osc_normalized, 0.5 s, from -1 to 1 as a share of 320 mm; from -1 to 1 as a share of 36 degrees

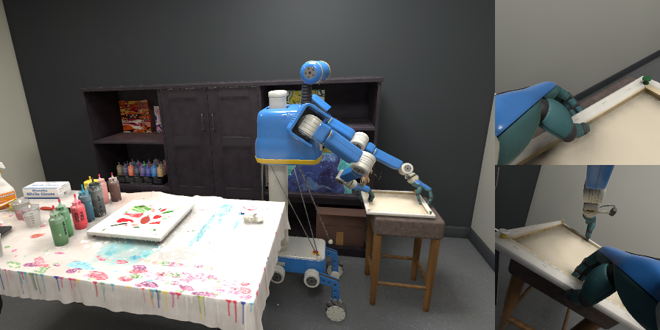R 409 122 629, 21 21 -96, 98 -5 21, 23, tips 15 27 124, 21 65 126, 4 66 124. L 734 123 631, -3 -34 -94, -100 1 3, 22, tips 16 -30 124, 20 -66 125, 4 -67 124. Base. Camera 172 -1802 1435, -24 93 -29, 97 24 -5

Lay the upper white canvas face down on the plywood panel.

[0.000, 0.000, 0.000, 0.000, 0.000, 0.000, 0.02, -0.007, -0.098, 0.018, 0.001, 0.090, 0.013, -0.001, 0.067, 0.012, 0.000, 0.000, 0.000, 0.000, 0.000, 0.000, 0.01, -0.006, 0.109, 0.022, 0.001, -0.081, 0.012, 0.000, -0.050, 0.007, 0.000, 0.000, 0.000]
